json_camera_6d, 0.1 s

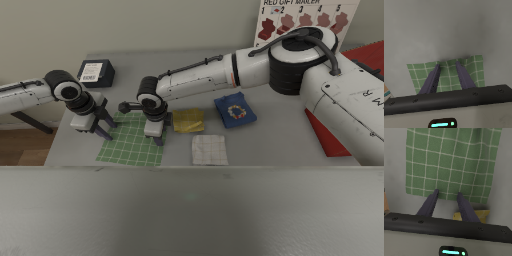R -121 32 607, -9 46 88, 9 -88 47, 54. L -325 15 617, 0 47 88, 10 -88 47, 45. Base. Head 0 62. Camera 565, 0 -47 -88
{"right": {"position": [-0.121, 0.032, 0.607], "rotation": [-0.992, -0.121, -0.034, 0.091, -0.880, 0.466], "gripper": 0.054}, "left": {"position": [-0.325, 0.015, 0.617], "rotation": [-0.995, -0.091, 0.044, 0.101, -0.879, 0.466], "gripper": 0.045}, "base": [0.000, 0.000, 0.000], "head": [0.002, 1.082]}

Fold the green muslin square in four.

{"right": {"position": [-0.121, 0.035, 0.608], "rotation": [-0.992, -0.122, -0.034, 0.092, -0.881, 0.465], "gripper": 0.044}, "left": {"position": [-0.326, 0.018, 0.617], "rotation": [-0.995, -0.090, 0.045, 0.101, -0.878, 0.467], "gripper": 0.039}, "base": [0.000, 0.000, 0.000], "head": [0.001, 1.081]}
